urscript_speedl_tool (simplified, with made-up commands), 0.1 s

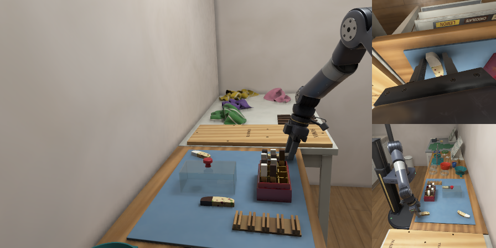R 355 438 1020, -27 96 3, -9 0 -100, 42. Base. Camera 463, -2 27 96, 100 8 0

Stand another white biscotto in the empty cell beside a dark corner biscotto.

speedl(in_tool([0.000, 0.000, 0.000, 0.00, 0.00, 0.00]), a=5)
rq_move(200)
set_base([0.000, 0.000, 0.00])
